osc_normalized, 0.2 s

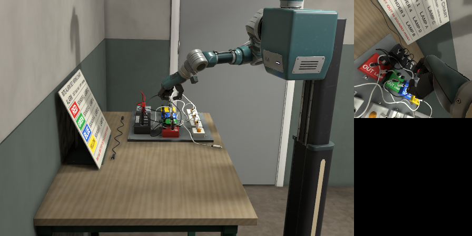R 328 -453 135, -9 -38 -92, 98 -21 -1, 9, tips 17 30 106, 18 64 108, 6 43 74, -10 40 67, -21 39 60. Base. Camera 774 1261 591, -26 -92 -29, -97 26 3

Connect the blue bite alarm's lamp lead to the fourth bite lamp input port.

[-0.022, 0.204, -0.016, 0.238, -0.030, 0.310, 0.81, 0.000, 0.000, 0.000, 0.000, 0.000, 0.000, 0.000, 0.000, 0.000, 0.000, 0.000, 0.000, 0.000, 0.000, 0.000, 0.000, 0.000, 0.000]
